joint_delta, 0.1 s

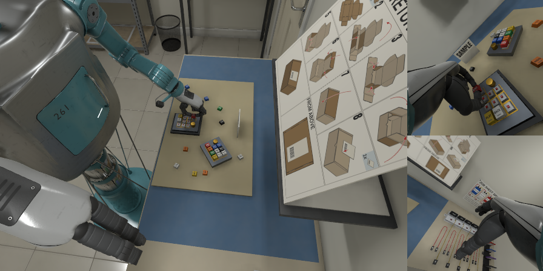R joints 126 54 -80 97 -92 97 -137, 472 -287 529, 0 0 -100, 100 0 0, 96, tips 15 -12 123, 21 106 124, 4 106 125. L joints -7 30 -17 127 0 -79 44, 369 263 42, 0 0 -100, -97 -24 0, 5, tips 18 -31 107, 18 -59 108, 6 -44 67. Torso joints 405. Base. Camera 628 -307 818, -20 52 -83, 95 32 -3

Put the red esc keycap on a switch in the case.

L498492497490486505508496t500498499i501504498m500500500
